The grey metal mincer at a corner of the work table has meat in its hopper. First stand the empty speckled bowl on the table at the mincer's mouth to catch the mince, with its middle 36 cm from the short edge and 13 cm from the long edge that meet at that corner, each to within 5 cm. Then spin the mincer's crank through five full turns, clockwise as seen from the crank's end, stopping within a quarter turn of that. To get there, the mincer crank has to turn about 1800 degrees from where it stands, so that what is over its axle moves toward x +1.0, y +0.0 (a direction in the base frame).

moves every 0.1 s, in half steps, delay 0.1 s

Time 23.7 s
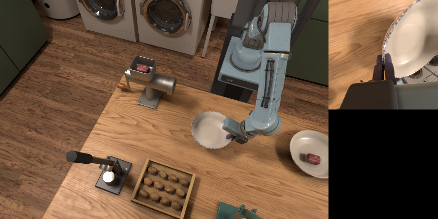C558 R559725359465593514414462533004e587626414

R444504591
R446506593502502502500
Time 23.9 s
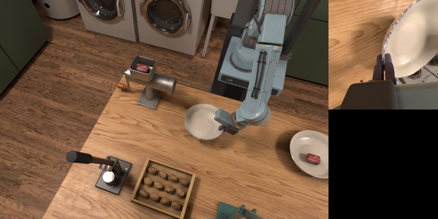C558 R554725366465593514414462533004e586624417

R446510593
R446518587502500502500
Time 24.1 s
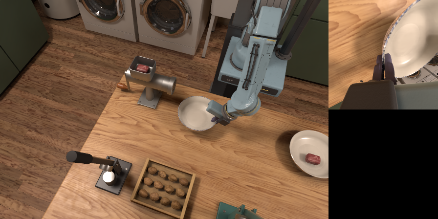C558 R548726376465593514414462534004e584621422

R457524567
R469530548
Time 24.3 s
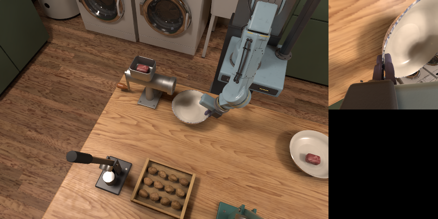C558 R542730387465592514414462534004e581619427

R484524527
R493514512
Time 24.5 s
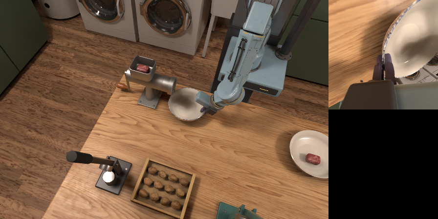C558 R540732389465592514414462533004e580619427

R498506504
hold
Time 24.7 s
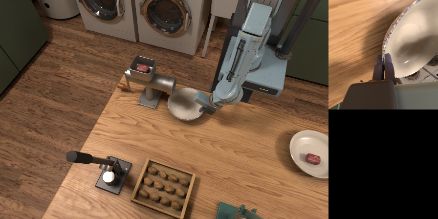C558 R539733390464592514414462534004e579620426

R500500500500500502500
hold
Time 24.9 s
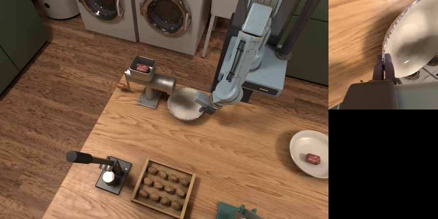C558 R539733390464592514414461534004e579620426

hold
R500500500500500500523
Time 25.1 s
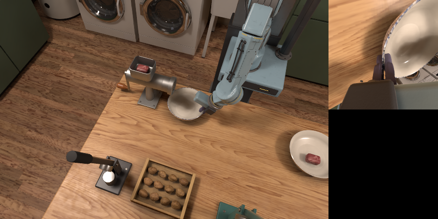C558 R539733390464592514414461534004e579620426

hold
hold
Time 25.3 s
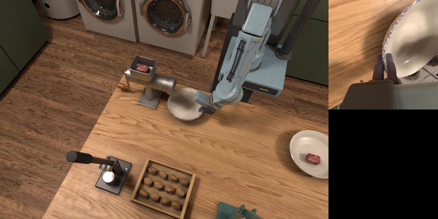C558 R539733390464592514414461534012e579620426

hold
R502496500
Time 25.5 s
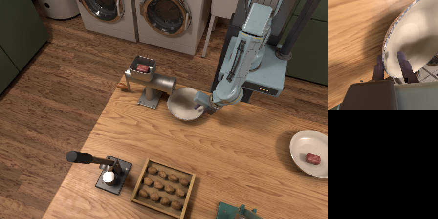C558 R539733390464592514414461534029e579620426

R508472497
R516442495500500498500
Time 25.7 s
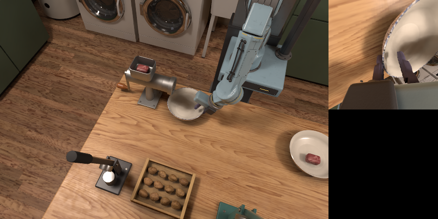C558 R540732390464592514414461534029e580620426

R516416495495500484500
R510402499488500469500
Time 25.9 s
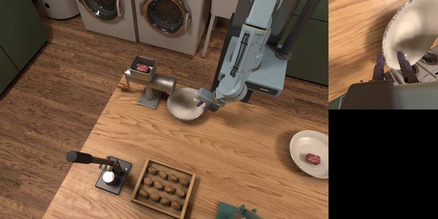C558 R542725390465593514413463534029e582617430

R502394504486500463500
R497392508486498463471
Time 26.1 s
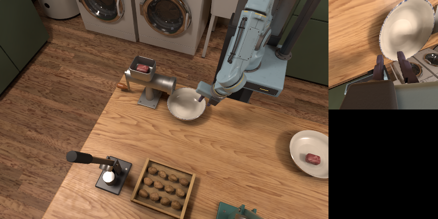C558 R542714390478597509410476535029e581613439

R491396507484498463500
R487396509484500463500
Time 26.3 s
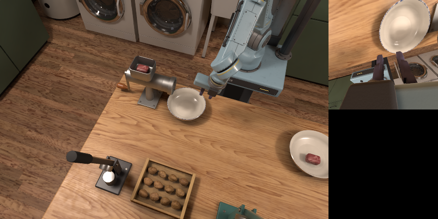C558 R542702390491599504407490536023e581609447

R487396509486500463500
R489398507486500463500
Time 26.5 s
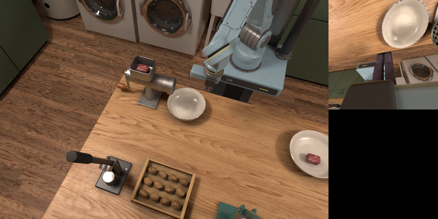C558 R540688392508600498407508536000e581607455

R491412507486500463500
R494432506486498465500
